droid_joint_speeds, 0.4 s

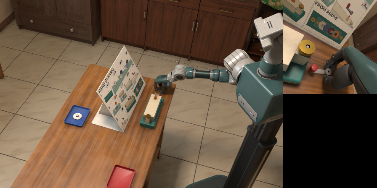R joints -38 22 43 97 26 -46 23, 209 -578 15, 1 -1 -100, 62 -78 1, 13, tips 14 29 124, 24 57 126, 7 57 125, -10 43 56, -22 42 51. Torso joints 805. Base. Camera 969 752 1481, -31 -64 -70, -92 38 6

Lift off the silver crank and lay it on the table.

[-0.03, 0.00, 0.07, 0.15, -0.02, -0.15, 0.07, 0.63, 0.001, -0.019, 0.000, -0.002, 0.037, -0.003, 0.000, 0.028, 0.000, 0.000, -0.005, 0.011, 0.000, -0.003, 0.008, 0.000, 0.000, 0.000, 0.000]
